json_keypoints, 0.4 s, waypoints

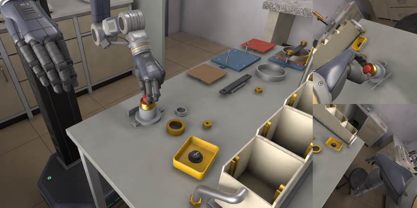R 468 -156 284, 0 0 -100, 100 0 0, 96, tips 15 -12 123, 21 106 124, 4 106 125, -13 107 122, -28 104 102. L 446 107 87, 0 0 -100, -97 24 0, 28, tips 15 -26 125, 24 -68 126, 6 -69 125, -10 -42 56, -22 -42 51. Base. Camera 911 -304 506, -58 56 -59, 70 71 -1
{"right": {"points": [468.5, -155.8, 404.1, 410.2, -155.8, 284.2, 526.2, -155.8, 284.0], "thumb": [14.9, -12.0, 123.1], "index": [21.1, 105.6, 124.2], "middle": [3.9, 106.3, 125.3], "ring": [-12.6, 106.7, 121.6], "little": [-28.2, 104.4, 102.2]}, "left": {"points": [446.6, 106.6, 206.9, 423.2, 112.9, 87.0, 469.5, 101.3, 86.8], "thumb": [15.0, -25.8, 124.6], "index": [24.3, -68.4, 125.5], "middle": [6.0, -68.7, 124.6], "ring": [-10.4, -42.3, 56.5], "little": [-21.9, -41.8, 51.5]}, "base": [0.0, 0.0, 0.000]}

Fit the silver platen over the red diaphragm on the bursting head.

{"right": {"points": [468.1, -156.4, 404.1, 409.9, -156.6, 284.2, 525.9, -156.5, 284.1]}, "left": {"points": [446.8, 107.0, 218.9, 418.2, 114.6, 99.0, 474.5, 99.6, 98.8], "thumb": [14.9, -20.3, 124.5], "index": [24.3, -73.8, 125.5], "middle": [6.0, -73.2, 125.6], "ring": [-10.3, -41.1, 62.1], "little": [-21.0, -39.9, 56.8]}, "base": [-0.6, 0.3, 0.000]}
